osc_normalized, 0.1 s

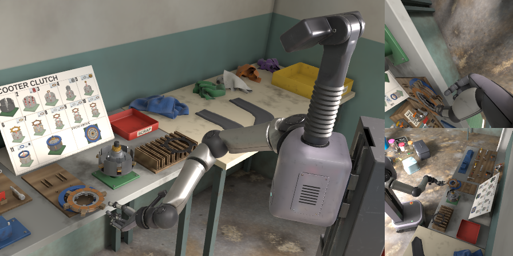R 584 -54 27, 95 -23 21, 20 -4 -98, 13, tips 12 21 104, 13 57 105, 5 37 63, -8 34 56. Base. Camera 219 1015 919, 12 -88 -47, -98 -18 10

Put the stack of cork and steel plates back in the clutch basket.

[0.032, -0.006, 0.000, 0.000, 0.000, 0.000, 0.66, 0.000, 0.000, 0.000, 0.000, 0.000, 0.000, 0.000, 0.000, 0.000, 0.000, 0.000, 0.000, 0.000, 0.000, 0.000]
